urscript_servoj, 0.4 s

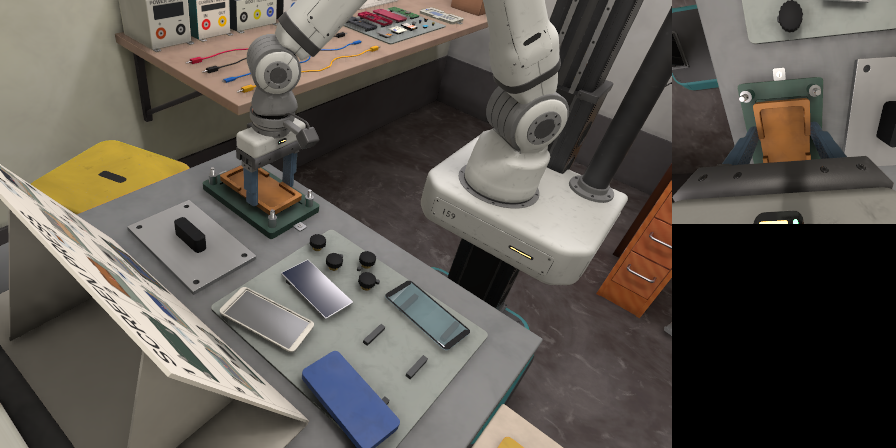R joints 34 25 114 0 41 58, 450 -269 41, 0 0 -100, 100 -4 0, 73. Torso joints 401. Camera 943 222 544, -63 -44 -63, -64 76 11
servoj([0.6013, 0.4345, 1.9896, -0.0058, 0.7203, 1.0104])
rq_move(85)
set_torso([0.401])

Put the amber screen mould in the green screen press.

servoj([0.6008, 0.4539, 1.9967, -0.0072, 0.6928, 1.0119])
rq_move(98)
